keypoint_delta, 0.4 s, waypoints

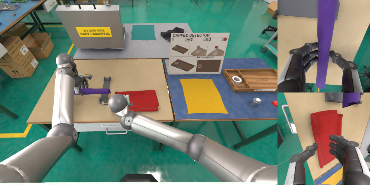R -84 628 401, -1 86 51, -1 -51 86, 30, tips 0 -25 145, 23 23 147, 0 23 147, -23 23 147. L -355 631 510, 0 100 3, 1 3 -100, 28, tips 0 24 145, 23 -22 147, 0 -21 147, -23 -21 147. Base. Head 0 52. Camera 1523, 0 79 62, 100 0 0

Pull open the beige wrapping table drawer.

R500500500t500500500i500500500m500500500r500500500 L500500500500499514500499485t500481493i500509498m500512496r500511497 B492503501
